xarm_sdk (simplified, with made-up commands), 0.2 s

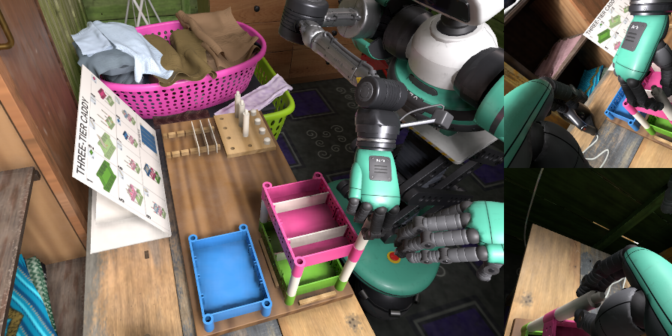R 504 241 262, 2 4 -100, 51 86 5, 10, tips 14 35 123, 23 60 125, 6 60 124, -10 43 56, -22 41 51. L 518 363 361, 18 -18 -97, -67 70 -25, 96, tips 15 12 123, 21 -106 124, 4 -106 125, -12 -107 122, -28 -104 102. Base. Camera 863 449 752, -34 -61 -72, -89 45 4
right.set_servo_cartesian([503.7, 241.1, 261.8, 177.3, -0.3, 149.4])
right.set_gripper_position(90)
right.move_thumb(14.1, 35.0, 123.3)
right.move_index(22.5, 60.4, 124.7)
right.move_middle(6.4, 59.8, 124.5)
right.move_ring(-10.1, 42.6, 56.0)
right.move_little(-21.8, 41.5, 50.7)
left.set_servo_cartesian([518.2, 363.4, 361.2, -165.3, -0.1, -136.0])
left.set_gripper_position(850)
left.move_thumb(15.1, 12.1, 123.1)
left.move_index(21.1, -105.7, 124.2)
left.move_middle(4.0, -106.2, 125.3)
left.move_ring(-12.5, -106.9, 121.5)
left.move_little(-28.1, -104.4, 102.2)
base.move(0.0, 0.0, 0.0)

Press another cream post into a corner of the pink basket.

right.set_servo_cartesian([504.3, 240.2, 246.8, 177.9, -0.4, 149.4])
right.set_gripper_position(0)
right.move_thumb(17.7, 62.4, 111.1)
right.move_index(20.4, 44.2, 117.9)
right.move_middle(5.7, 46.8, 118.4)
right.move_ring(-10.6, 42.1, 56.6)
right.move_little(-21.4, 41.5, 50.7)
left.set_servo_cartesian([519.3, 363.9, 360.2, -165.3, -0.1, -136.0])
base.move(0.1, 0.0, 0.0)
